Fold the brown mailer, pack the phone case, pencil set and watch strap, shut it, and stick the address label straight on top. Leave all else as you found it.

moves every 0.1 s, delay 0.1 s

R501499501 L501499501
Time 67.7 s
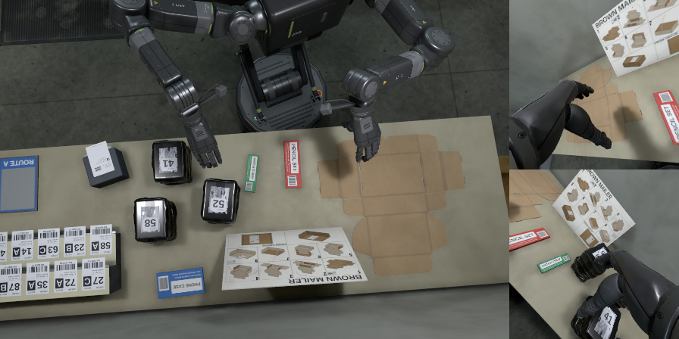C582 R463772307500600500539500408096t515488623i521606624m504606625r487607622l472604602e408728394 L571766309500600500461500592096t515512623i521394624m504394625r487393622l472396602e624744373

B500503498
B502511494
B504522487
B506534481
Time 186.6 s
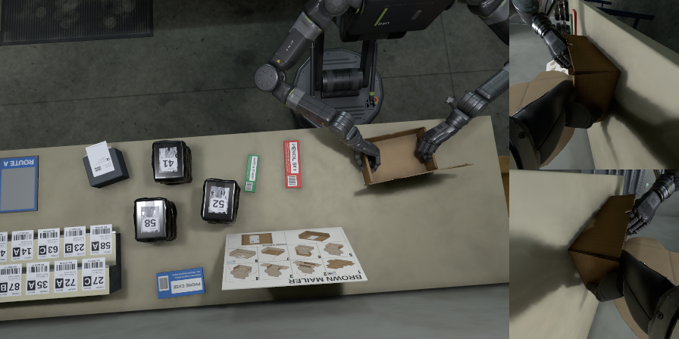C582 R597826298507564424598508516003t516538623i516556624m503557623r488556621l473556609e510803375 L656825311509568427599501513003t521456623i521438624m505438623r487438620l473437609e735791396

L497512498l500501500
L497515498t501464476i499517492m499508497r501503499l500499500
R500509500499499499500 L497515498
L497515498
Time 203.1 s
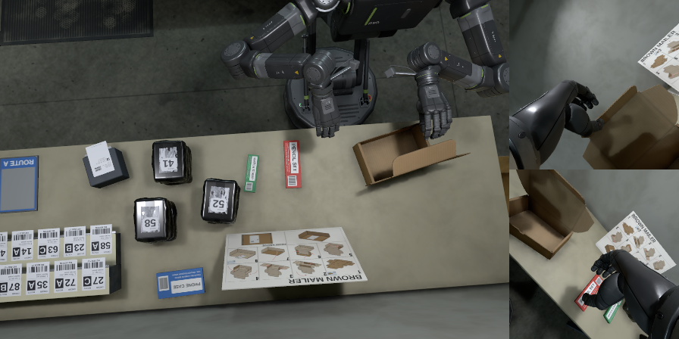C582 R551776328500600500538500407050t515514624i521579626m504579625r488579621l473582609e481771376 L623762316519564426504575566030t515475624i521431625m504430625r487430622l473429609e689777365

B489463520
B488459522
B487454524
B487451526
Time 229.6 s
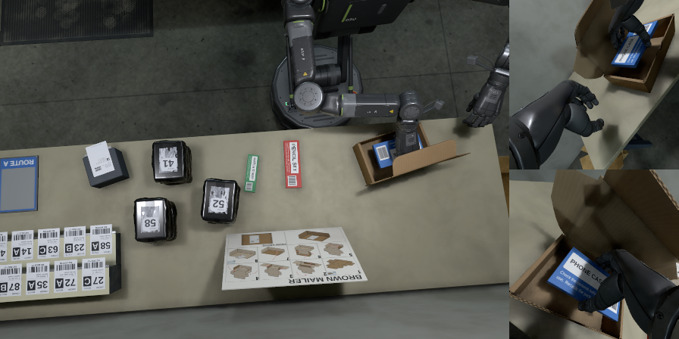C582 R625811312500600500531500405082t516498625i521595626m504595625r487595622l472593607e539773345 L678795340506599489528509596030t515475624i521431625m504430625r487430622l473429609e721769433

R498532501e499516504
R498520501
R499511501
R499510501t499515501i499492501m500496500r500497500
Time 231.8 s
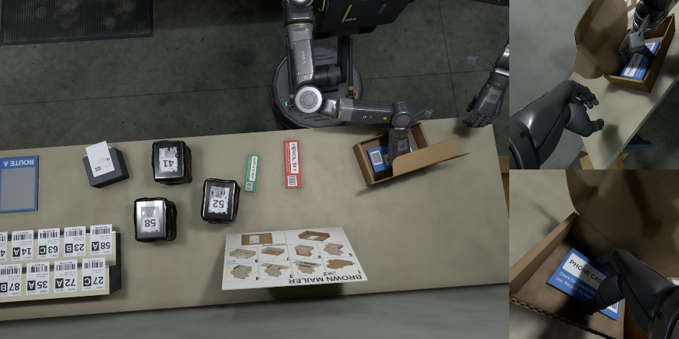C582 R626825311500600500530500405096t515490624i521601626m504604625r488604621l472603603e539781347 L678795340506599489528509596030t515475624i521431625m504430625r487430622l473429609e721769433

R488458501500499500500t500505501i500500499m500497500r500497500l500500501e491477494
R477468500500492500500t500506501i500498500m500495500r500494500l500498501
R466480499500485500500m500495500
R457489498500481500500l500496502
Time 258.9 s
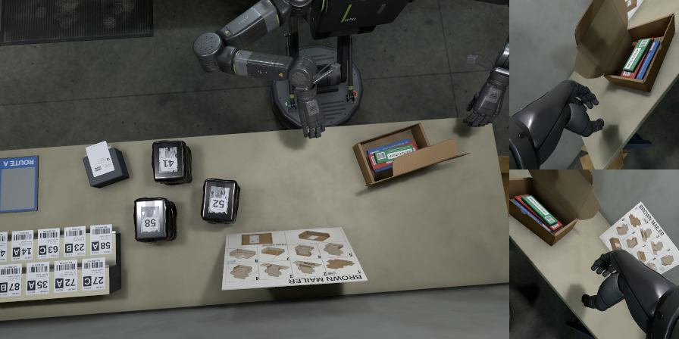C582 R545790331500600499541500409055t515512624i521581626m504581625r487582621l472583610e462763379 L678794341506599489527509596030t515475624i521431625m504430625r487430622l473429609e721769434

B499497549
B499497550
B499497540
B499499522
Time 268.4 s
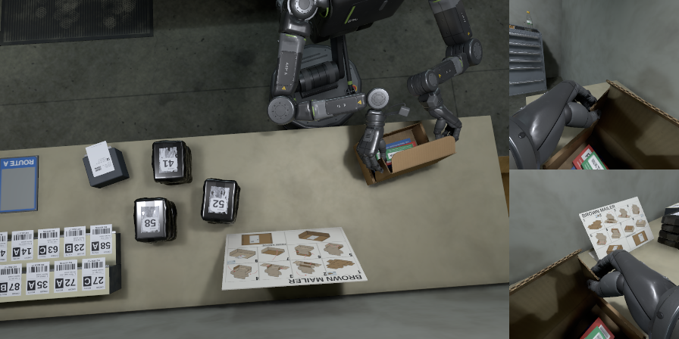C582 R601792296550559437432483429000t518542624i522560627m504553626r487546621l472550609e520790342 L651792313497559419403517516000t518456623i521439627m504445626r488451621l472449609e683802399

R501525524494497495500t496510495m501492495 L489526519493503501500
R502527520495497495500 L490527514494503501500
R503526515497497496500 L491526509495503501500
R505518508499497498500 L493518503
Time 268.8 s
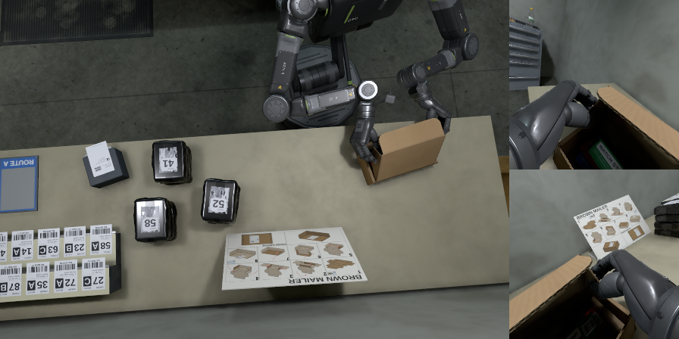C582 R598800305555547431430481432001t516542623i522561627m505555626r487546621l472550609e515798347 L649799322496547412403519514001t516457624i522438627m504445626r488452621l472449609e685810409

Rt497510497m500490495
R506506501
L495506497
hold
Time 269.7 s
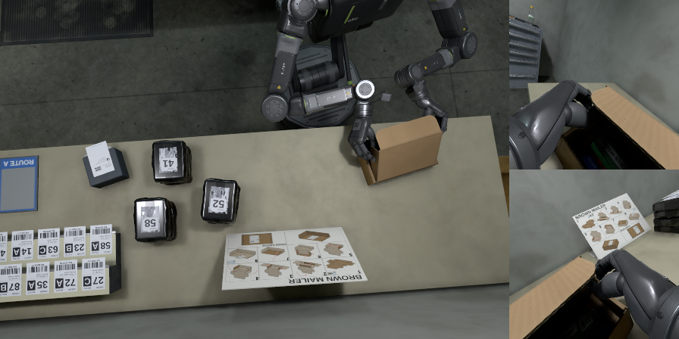C582 R598802306556545430430481431001t515541624i522561627m504554626r487546621l472550609e514801349 L648802322495546411403519515004t516458624i522434627m504443626r488452621l472449609e686812412

R502502501502497501500t501511496i498482493m501490495 L501501499t499503500i500502499m500498500r500497500l500496500
R501502501 L501501499501503500500t499507500i500499499m500495500r500493500l500494500
R501502501502497501500 L502501499501503500500t499514500i499496498m500490499r500490500l500485500
R501501501 L501500503t500514500i499494498m500490499r500485501l500487500e507496503
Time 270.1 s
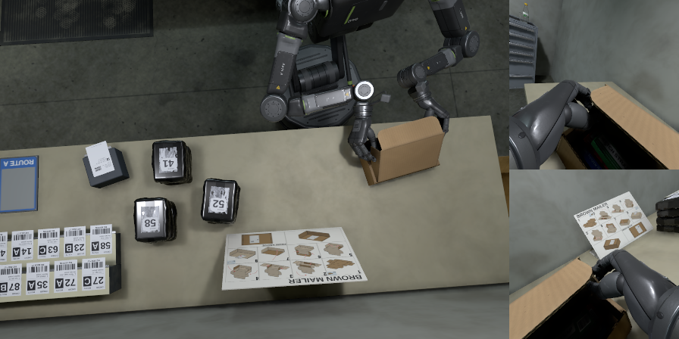C582 R598802305557545432431482430001t515540624i523559626m504553625r487547621l472550609e513800349 L649802322492546412404519518011t515462624i522432627m504440626r488447621l472444609e687812413

L498499518i499495498r500487501e507498507
R501502501501498501500t500513496i497485495m500492496 L495497533502502500500t500502500i500499499m500499500r500493500l500496500e508502513
L501495535504505501500t500505500i500497500m500496500r500493500l500492500e515498519
L509492527507509502500t500510500i500492501m500490500r500489500l501489500e524488522
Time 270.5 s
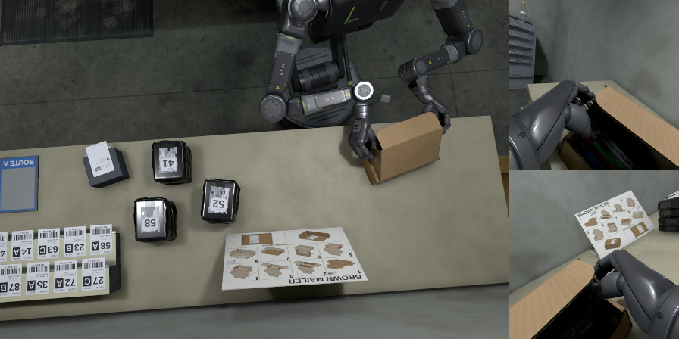C582 R599802305558546433432482429000t515539624i522556626m504551625r487547621l472550609e512800349 L648801329489547412404518521031t515475624i521426624m504431625r488432622l472431609e690811416

Rt500514495m501495497 L518489517510512503500t500513500i500491501m500488500r500487500l501487500e532477525
L521488511512515504500i500495500e535470528
L521486508512516504500i500499500l500496500e534465528
L518485506512516503500
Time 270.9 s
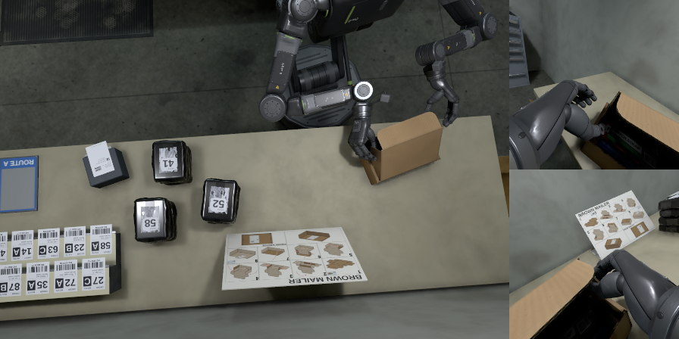C582 R599802305558546433432482429000t516539625i521556626m505551625r487547621l472550609e512800349 L653798337474557422408510538053t515487624i521418625m504419625r488419621l473416609e702803427

L512483503511515500500
L507482500511514496500
L502481497510514492500
L498481495510514490500
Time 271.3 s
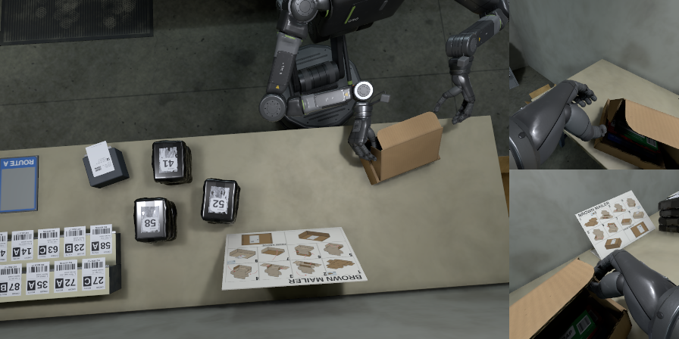C582 R599802305558546433432482429000t516539624i521556626m505551625r487547621l472550609e512800349 L659792339458568440419502558055t515488624i521418625m504418625r488417621l473416609e711790433

L495481493510514489500
L493481492509514489500
L493480492509514489500
L492480492509514489500
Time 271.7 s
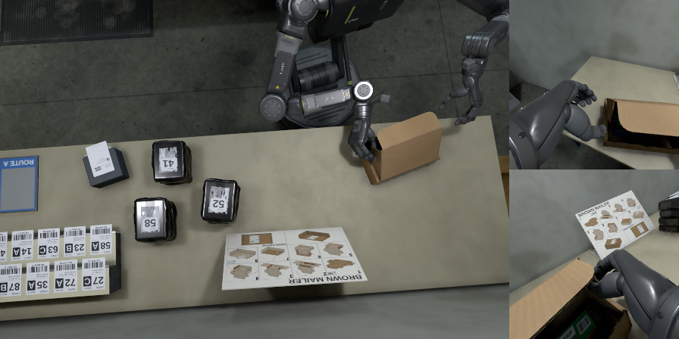C582 R599802305558546433432482429000t516539624i521556626m505551625r487547621l472550609e512800349 L657785337459582460433503574055t515488624i521418625m504418625r488417621l473416609e711782425

L490482492509514489500
L488485491509513489500
L485487490510513490500
L481490488510513492500
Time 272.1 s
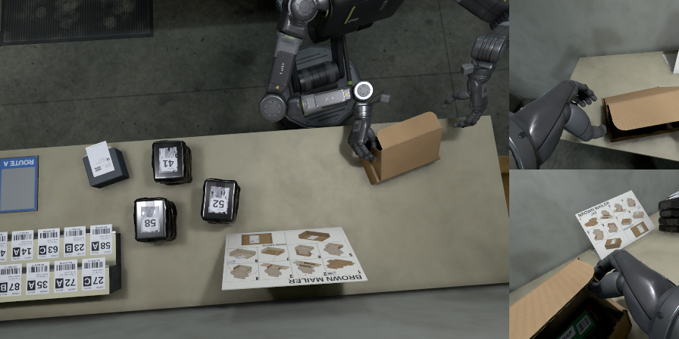C582 R599802305558546433432482429000t516539624i521556626m505551625r487547621l472550609e512800349 L654778334467592479450501586055t515488624i521418625m504418625r488417621l473416609e708774412

L478493487509513493500
L475496487509512493500
L473498487509512494500
L472499486509512494500
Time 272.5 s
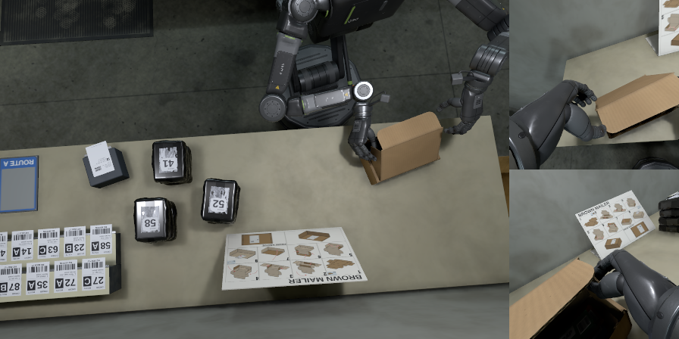C582 R599802305558546433432482429000t516539624i521556626m505551624r487547621l472550609e512800349 L646776329475597499466492594055t515488624i521418625m504418625r488417621l473416609e699768399

L472500486509512494500
Rt498514495 L472500486509512494500
L471500486509512494500e468483476
L473499487508511494500e469483479
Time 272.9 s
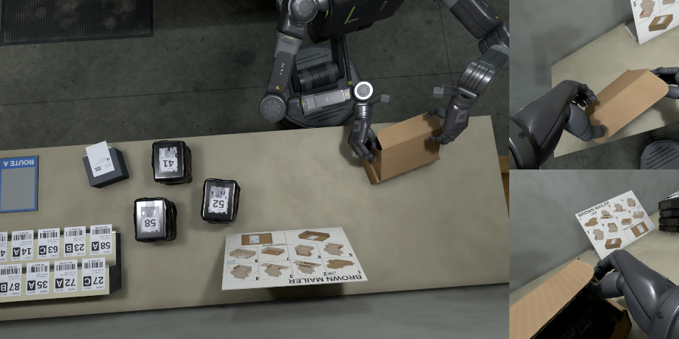C582 R599802305558546433432482429000t516539624i521556626m505551624r487547621l472550609e512800349 L635776323485597517482481597055t515488624i521418625m504418625r488417621l473416609e688762387

L483499492505507496500
hold
hold
hold
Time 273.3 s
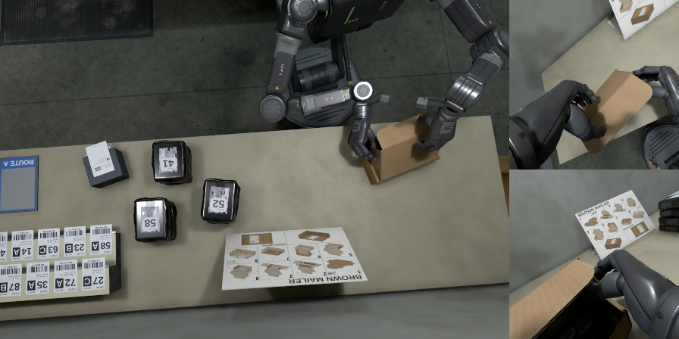C582 R598802305559546433433482428000t516539624i521556626m505551624r487547621l472550609e512800348 L627776320493596526492473596055t515488624i521418625m504418625r488417621l473416609e679758381

hold
hold
L500499500
hold
hold
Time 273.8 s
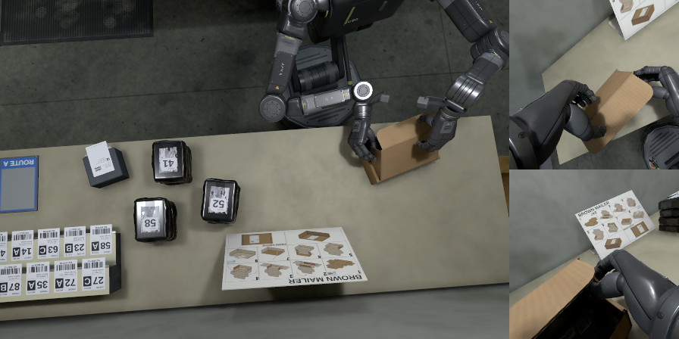C582 R598802305558546433433482428000t516539624i521556626m505551624r487547621l472550609e512800349 L628776320492596526491474596055t515488624i521418625m504418625r488417621l473416609e679758381

L501499501
hold
L501501502
L501508503499499500500
L503515505499497500500
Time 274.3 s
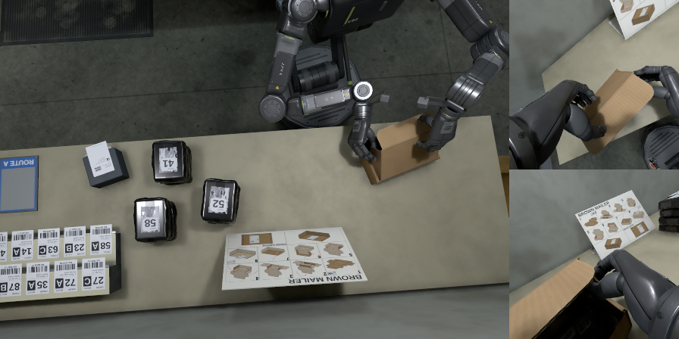C582 R598802305558546433433482428000t516539624i521556626m505551624r487547621l472550609e512800349 L628777320492596526491474596055t515488624i521418625m504418625r488417621l473416609e679758381

L504519507499496500500
Rt499511496i500490496m500496498 L504518506499496500500t500499500r500501500l500501500
Rt499504499i500497499m500499499 L502511504
Rt500499500i500501500m500501500r500501500l500501500 L500504503498499499500
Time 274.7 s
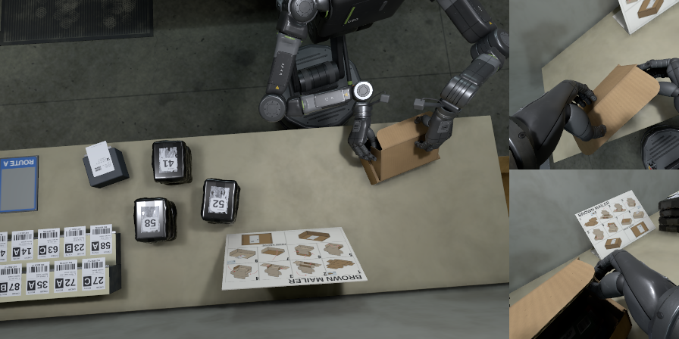C582 R598802305558546433433482428000t516539625i521556626m505551624r487547621l472550609e512800349 L629784321491597524486475596055t515488624i521418625m504418625r488418621l473416610e682763384

Rt500499500i499501500m500501500r500502500l500502500
Rt500498500i499501500m500502500r500503500l500503500 L500500502498500499500
Rt500498500i500502500m500503500r500503500l500503500 L500500502498500499500
Rt500495499i500505499m500507500r500507500l500506500 L499501502498500499500i500501500
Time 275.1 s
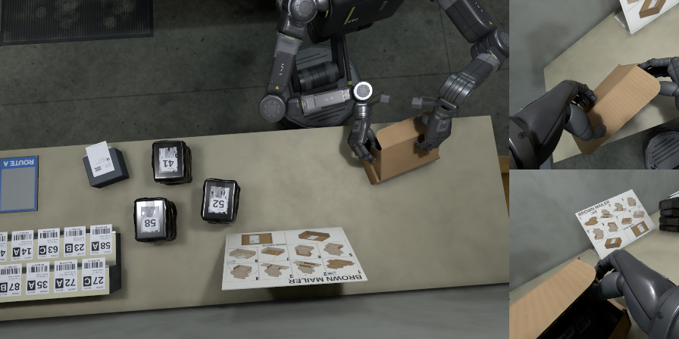C582 R599802305559547434433482428004t516537625i520558626m505553625r488549621l472553609e512800349 L629785322492598521485478597054t515488624i521418625m504418625r488418621l473417609e683764384

Rt499490500i500509499m500512501r500518501l500515500 L499501502498500500500
R499498504t499489500i500510500m499513501r500514500 L500501502498500500500t500500501
R492498518r500510500l500509500e494499502 L500500502
R485498531500499500500t500507500i501496500m499496500r500496500l500495500e488500505
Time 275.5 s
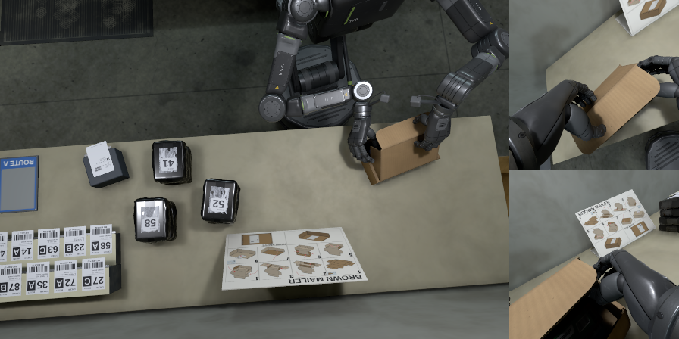C582 R597802308559547434433482428027t515526624i521569626m504568625r487565621l473568609e511800349 L629785322493598518485481597054t515488625i521419625m504418625r488418621l473417609e684765385

R481498528502496501500t500508500m500495500r500496501l500495500e479498506 Li501500500
R481497516504492501500t500507500i500493500m500494500r500496500l500495500e470492507 Lt500501500
R481495503506489501500t500506500i500494500m500495500r500495500l500495500e461483509
R482494496507487501500i500494500m500495500r500495500l500495500e457476511 Lt500501499i500501500
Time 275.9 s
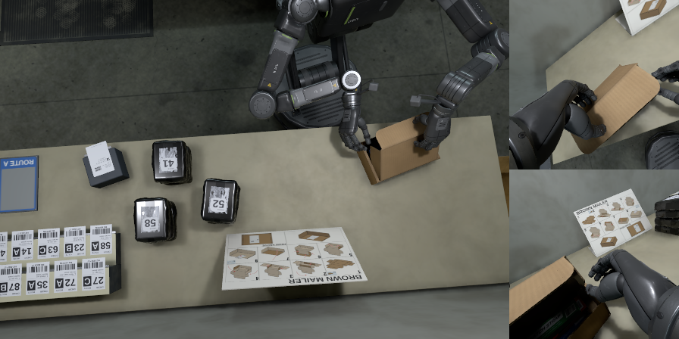C582 R591802316563550441439484422013t515534625i521562626m504562626r487561622l472562609e503799351 L629785322493598518485481597054t515487625i521418625m504418625r488418621l473417609e684765385

R482494494507486502500t500505500i500493500m500494500r500495500l500495500
R482494494507486502500t500505500i500494500m500494500r500495500l500495500
R482494494507486501500t500505500i500493500m500494500r500495500l500495500
R483494493507486501500t500503499i500497499m500499499r500496500
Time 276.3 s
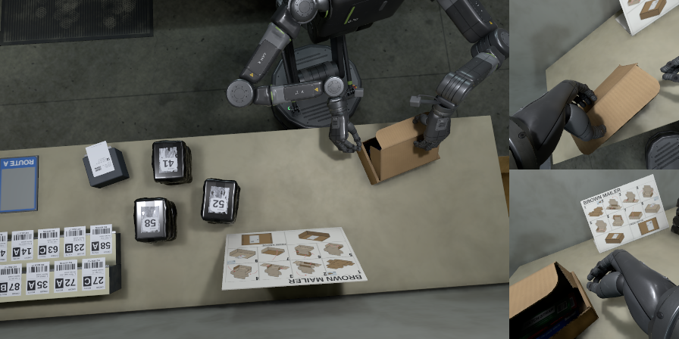C582 R583800313572557459456491411000t515540625i521554626m504554626r487554622l472555609e485789356 L629785322493598518485481597055t515488624i521419625m504418625r488418621l473417609e684765385

R483494493507486502500t501508497i499494498m500498499
R484494493506486502500t501515495i499492497m500497498 L500500502498500499500t500497500m500503500r500503500l500501500
R488492496504487504500 L500503504492500497500t500495500i500502500m500501500r500506500l500505500
R492491499502489507500t501503499i500496499m500499500 L499507507485500495500t501492500i500504500m500502500
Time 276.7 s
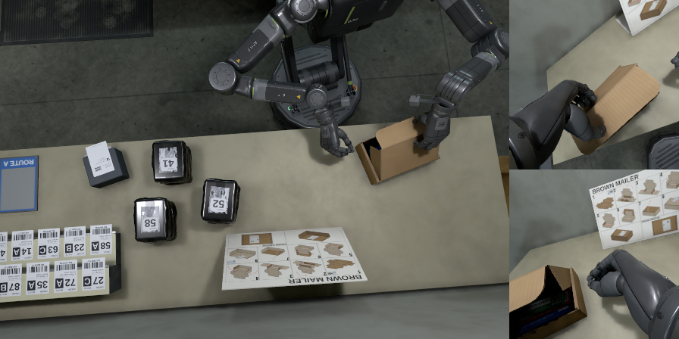C582 R577799311576562480475499403000t514544624i521552626m504552625r487551622l472553609e472777364 L629786322494599516485483597054t515488624i521419625m504420625r488420621l473417610e684765385

R496491500500490509500 L499509509482500494500
R497492500500490510500t501502499i499496499 L499511509481500493500t501493500i500505500m500502500r500502500l500503500
R496492499500490510500 L499511507481500493500t500493500m500502500r500502500
R496492499500490509500 L499512507481500493500i500505500m500502500r500502500l500503500
